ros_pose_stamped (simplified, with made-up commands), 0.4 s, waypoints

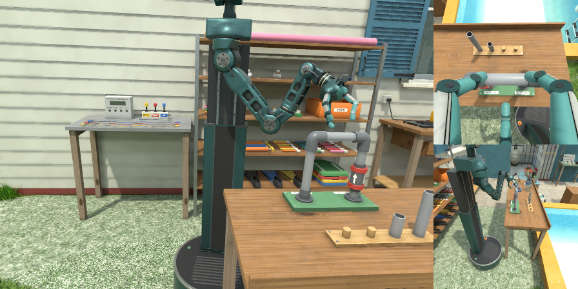R 325 432 327, 56 12 -82, -25 -92 -30, 76, tips 0 -46 152, 41 23 152, -40 23 153. Base. Camera 1332 65 502, -96 -7 -28, -9 100 4
pose: {position: {x: 0.3254, y: 0.4319, z: 0.3265}, orientation: {x: -0.939, y: 0.167, z: -0.279, w: 0.112}}
gripper: {position: 0.0763}
thumb: {thumb_x: 0.0000, thumb_y: -0.0463, thumb_z: 0.1524}
index: {index_x: 0.0407, index_y: 0.0235, index_z: 0.1525}
middle: {middle_x: -0.0399, middle_y: 0.0231, middle_z: 0.1526}
base: {forward: 0.0000, left: 0.0000, turn_left: 0.000}

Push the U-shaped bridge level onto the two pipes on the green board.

pose: {position: {x: 0.3097, y: 0.4286, z: 0.3845}, orientation: {x: -0.939, y: 0.168, z: -0.279, w: 0.110}}
gripper: {position: 0.0761}
thumb: {thumb_x: 0.0000, thumb_y: -0.0462, thumb_z: 0.1524}
index: {index_x: 0.0406, index_y: 0.0234, index_z: 0.1518}
middle: {middle_x: -0.0399, middle_y: 0.0229, middle_z: 0.1527}
base: {forward: 0.0000, left: 0.0000, turn_left: 0.001}
